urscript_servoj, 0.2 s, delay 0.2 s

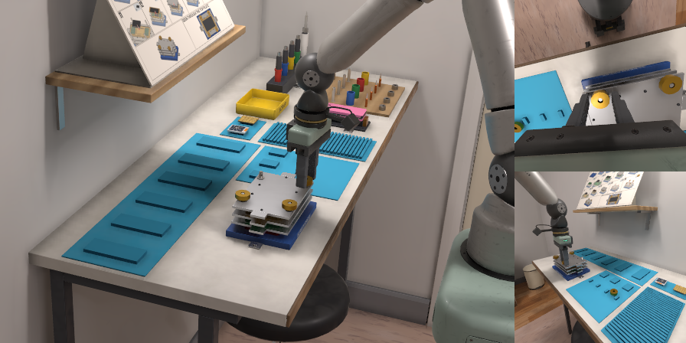R joints 50 28 38 119 -26 41 -167, 451 -135 83, 0 0 -100, 14 99 0, 36. Torso joints 535. Camera 67 1387 839, 28 -86 -43, -94 -33 5
servoj([0.8691, 0.4833, 0.6628, 2.0838, -0.4554, 0.7187, -2.9163])
rq_move(171)
set_torso([0.535])

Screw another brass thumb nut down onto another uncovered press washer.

rq_move(206)
